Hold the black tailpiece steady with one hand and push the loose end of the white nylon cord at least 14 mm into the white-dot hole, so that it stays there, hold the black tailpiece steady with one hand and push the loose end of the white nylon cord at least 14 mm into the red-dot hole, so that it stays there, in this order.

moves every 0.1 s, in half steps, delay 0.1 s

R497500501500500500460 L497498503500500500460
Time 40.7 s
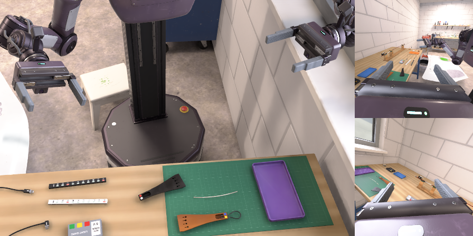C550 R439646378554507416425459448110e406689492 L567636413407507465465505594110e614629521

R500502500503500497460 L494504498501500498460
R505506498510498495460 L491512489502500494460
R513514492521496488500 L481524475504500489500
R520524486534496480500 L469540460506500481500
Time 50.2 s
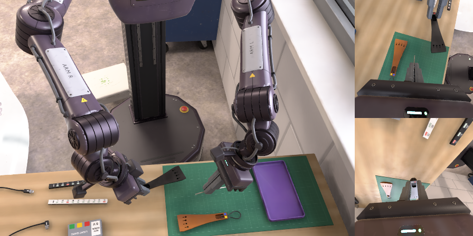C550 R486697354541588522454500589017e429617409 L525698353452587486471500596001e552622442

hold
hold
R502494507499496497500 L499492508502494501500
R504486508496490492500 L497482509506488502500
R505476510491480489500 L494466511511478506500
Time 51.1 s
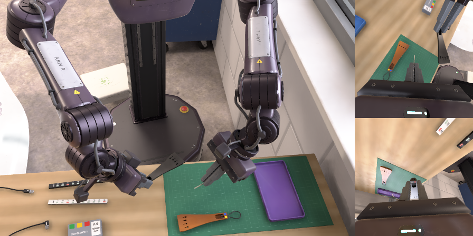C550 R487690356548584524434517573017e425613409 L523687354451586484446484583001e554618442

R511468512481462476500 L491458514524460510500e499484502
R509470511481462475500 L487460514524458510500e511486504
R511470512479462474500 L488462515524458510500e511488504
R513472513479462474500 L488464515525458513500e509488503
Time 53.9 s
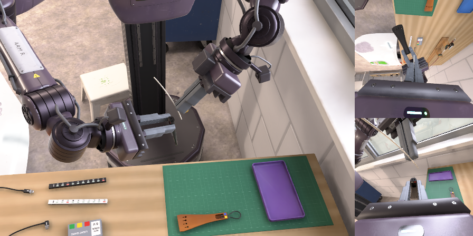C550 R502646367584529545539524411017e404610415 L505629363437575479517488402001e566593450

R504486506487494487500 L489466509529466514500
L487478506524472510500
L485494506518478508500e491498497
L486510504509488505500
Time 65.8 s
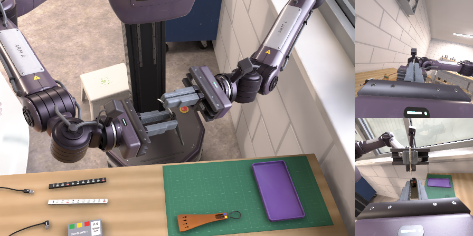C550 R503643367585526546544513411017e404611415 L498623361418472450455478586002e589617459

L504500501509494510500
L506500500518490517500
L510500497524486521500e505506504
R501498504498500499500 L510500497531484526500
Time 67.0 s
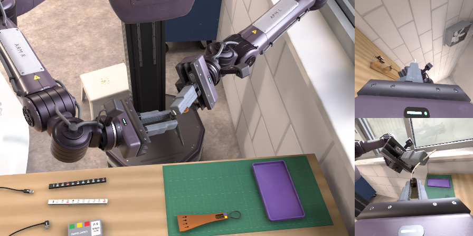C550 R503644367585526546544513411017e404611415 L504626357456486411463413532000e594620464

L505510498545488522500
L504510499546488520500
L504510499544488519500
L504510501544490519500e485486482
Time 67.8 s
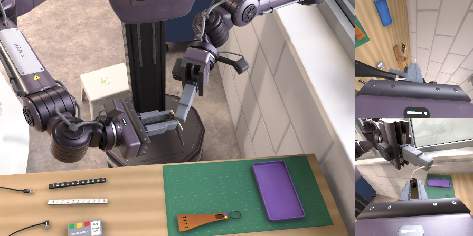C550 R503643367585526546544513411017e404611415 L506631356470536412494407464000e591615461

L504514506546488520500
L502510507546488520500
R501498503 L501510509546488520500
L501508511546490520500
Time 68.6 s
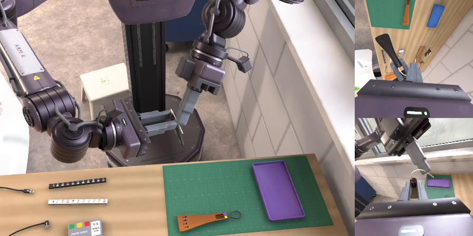C550 R503644367585526546544513411017e404611415 L506636358464577448529456415000e574607450

L495494515546490520500e436448489
L494490517545488522500e424450487
L494488519544488519500e406456489
L494490519535492516500e400466489
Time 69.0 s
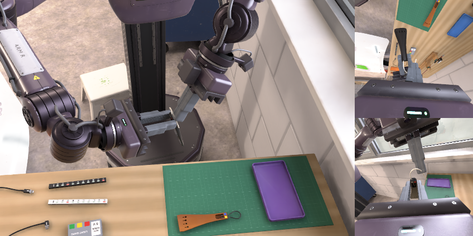C550 R503644367585526546544513411017e404611415 L504635361454585473540493409000e562597448

L494494517527494514500e405478493
L497494516521494512500e419488496
L497492514514496509500e449496500
L497496514509498505500e479500499
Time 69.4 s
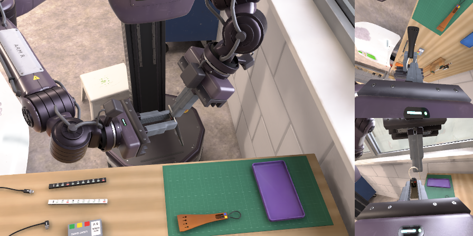C550 R503643367585526546544513411017e404611415 L503633362447584487545515412000e543591446

L502500511506498502500e494500500
hold
hold
hold
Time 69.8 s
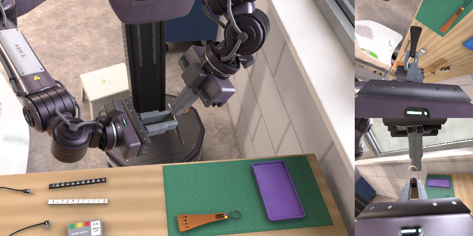C550 R503644367585526546544513411017e404611415 L503633363446584490545518413000e541590447

hold
R500498506 L500502513
R501500509 L500502517501500503500e515502499
R504500514 L501504522503498503500e525502500
R504502520 L504504527506498502500e529502502
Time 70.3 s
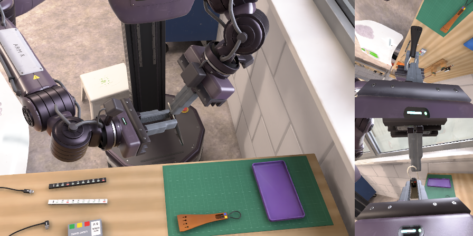C550 R503644368585526546544513411017e403611415 L503634364445583491545520413000e544590447

R502502524 L502504530506500502500e533504503
R502502524 L502504532505500504500e535504502
R503504522 L502504532507498504500e537508502
R503504522 L504504531508498503500e534506505
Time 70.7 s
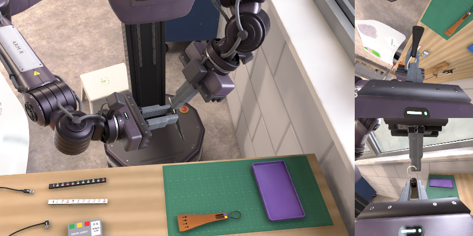C550 R503645372585526546544513411017e400611416 L503634369444583493546524414000e551590447

R503504522 L502504530506498502500
R501502522 L501504528506498502500
R501502515 L500502523
R502500511 L500502517503500503500e506500500
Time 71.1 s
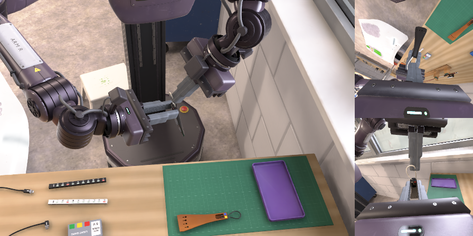C550 R503646377585526546544513411017e397611418 L503635374443582496547528416000e561592449

Le500496500
hold
hold
hold
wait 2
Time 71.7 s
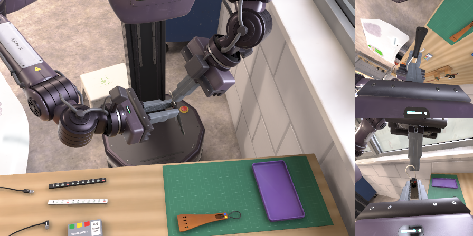C550 R504646377585526546544513411017e397611418 L503635374442581497546529416000e562591449

L501500511
L501502511
hold
hold
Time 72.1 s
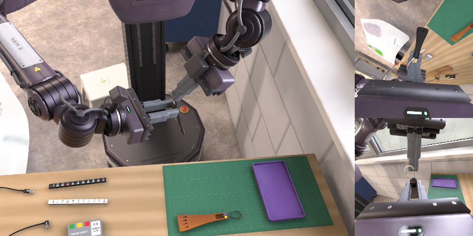C550 R504646377585526546544513411017e397611418 L503635375442581497546529416000e563592450

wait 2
L502502507
L504506508e501496503
L504508508
L503510510
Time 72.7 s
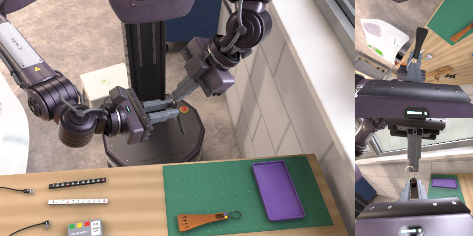C550 R504646377585526546544513411017e397611418 L504636375442581496546529416000e565591450

L501514509502500501500
L502514507504500501500e496500499
L504512508506498502500e496496501
L504510508508498503500e491500497
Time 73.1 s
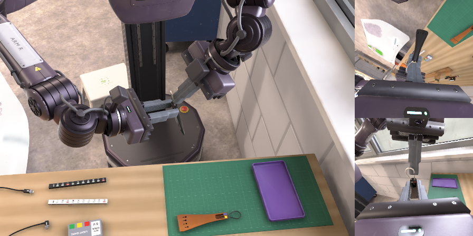C550 R504646377585526546544513411017e397611418 L504639375442581498546531417000e566592451

L504510508511498506500e482504492
L502510507511498506500e480502491
L502506507509498503500e481500494
L500502506
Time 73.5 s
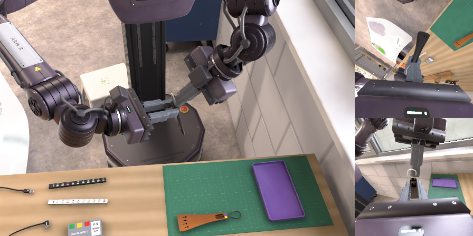C550 R504646377585526546544513411017e397611418 L504641376439579502547538420000e565592450

L500500506502500501500
hold
hold
L500502506505500504500
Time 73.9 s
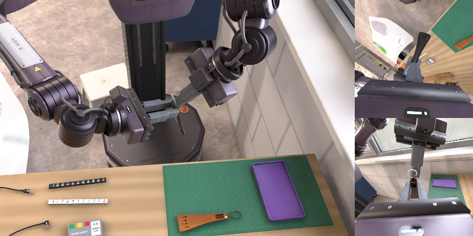C550 R504646377585526546544513411017e397611418 L504641376438579503547540421000e563592450

L502504505511498506500e477500492
L502506505516496508500
L502504505520496509500
L503504503520494509500
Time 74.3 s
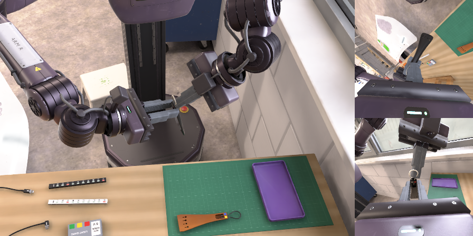C550 R504646377585527546544513411017e397611418 L505642376433574511546552428000e558592448

L504504501518494508500
L506504502515496505500
L505502504509498503500
L502502505
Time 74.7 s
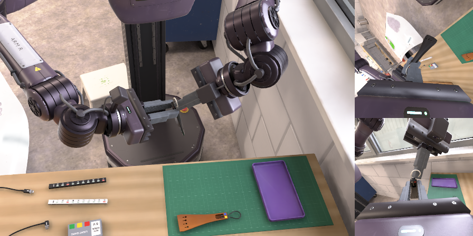C550 R504646377585526546544513411017e397611418 L505642375430569517545561435000e553593447

hold
hold
hold
hold
L504502501
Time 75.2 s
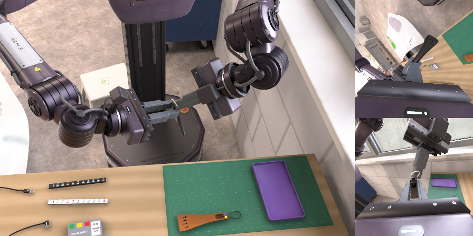C550 R504646377585527545543513411017e397611418 L505642375429568517545562436000e553593446

L504504499
L504504499500500500500
L506504500
L507504498
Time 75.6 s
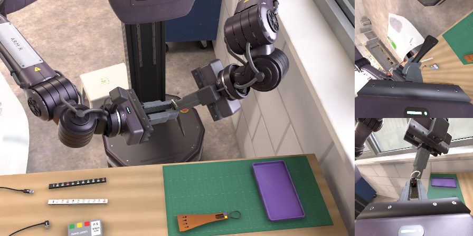C550 R504646376585527545543513411017e397611418 L505642375429568518544563436000e552594446

L507504498501498498500
hold
hold
hold
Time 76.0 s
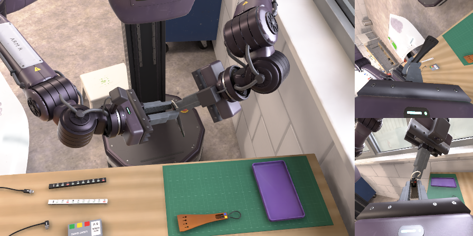C550 R504646376585527545543513411017e397611418 L505642375429568520543564437000e551594446

hold
L506502502496498499500
L505500504494498498500
L504498506495498496500
L502498507495498496500
L500498506
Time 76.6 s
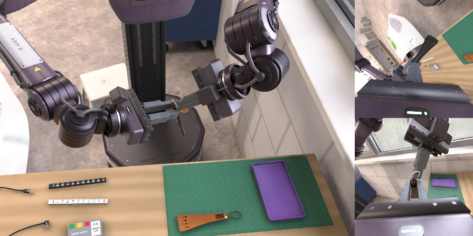C550 R504646377585526545543513411017e397611418 L505642375430569518544562435000e553593447

L500498506496500499510
L502498505496500499508
hold
hold
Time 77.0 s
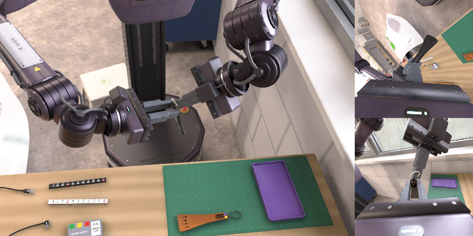C550 R504646377585526546544513411017e397611418 L505642375430570517545561434000e553593447

hold
hold
hold
hold
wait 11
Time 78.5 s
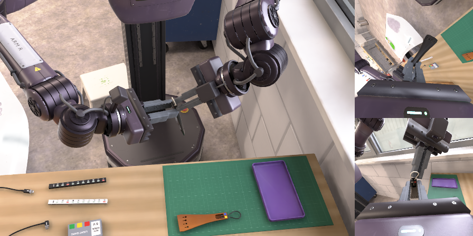C550 R504646377585526546544513411017e397611418 L505642375430570516545560434006e553593447

L502498505
L504498506
L508498509
L509498510
L513494511
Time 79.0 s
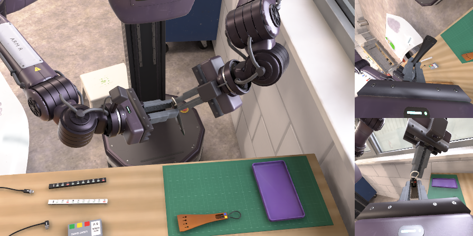C550 R504646377585526546544513411017e397611418 L506641376430570516545560434006e554592447

L517492512
L521490513
L524488517
L523488514
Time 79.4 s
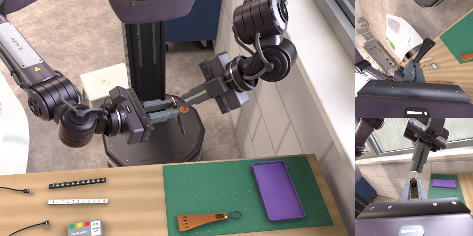C550 R504646377585526546544513411017e397611418 L510640377430570516545560434006e557591448

L515492512
L508494509
hold
hold
